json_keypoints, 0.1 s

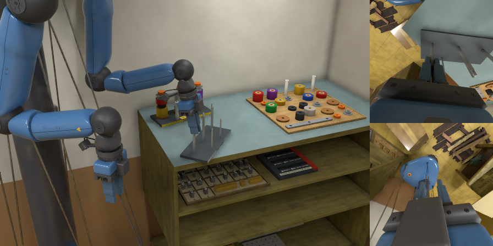R 241 -237 122, 0 0 -100, -15 -99 0, 30. L 386 199 109, 20 -5 -98, 29 96 1, 10. Base. Camera 623 -1095 808, -19 87 -46, 98 20 -1
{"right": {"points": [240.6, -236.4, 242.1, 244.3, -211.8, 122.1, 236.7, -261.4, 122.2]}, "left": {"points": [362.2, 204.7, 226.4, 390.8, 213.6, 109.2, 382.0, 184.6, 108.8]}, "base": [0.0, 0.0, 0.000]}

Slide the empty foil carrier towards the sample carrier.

{"right": {"points": [239.4, -239.6, 241.6, 243.2, -214.6, 121.7, 235.7, -264.2, 121.6]}, "left": {"points": [361.2, 201.1, 227.1, 392.5, 217.9, 109.8, 377.4, 169.9, 109.7]}, "base": [0.1, -0.1, 0.000]}
